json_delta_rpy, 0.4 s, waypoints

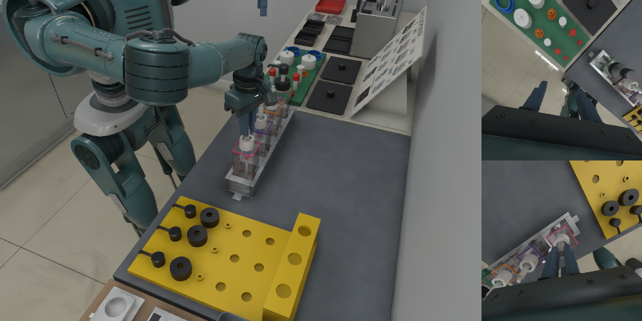R 371 -32 192, 0 0 -100, -35 -94 0, 12. L 239 419 316, 1 1 -100, 47 -89 0, 56. Base. Camera 629 -689 740, -28 68 -68, 92 39 0

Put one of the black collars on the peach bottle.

{"right": {"position": {"x": 0.4, "y": 0.4, "z": -1.3}, "rotation": {"roll": -0.1, "pitch": 0.0, "yaw": 0.0}, "grip": 0.24}, "left": {"position": {"x": 0.2, "y": -0.3, "z": 0.0}}, "base": {"forward": 0.0, "left": -0.3, "turn_left": 0.0}}
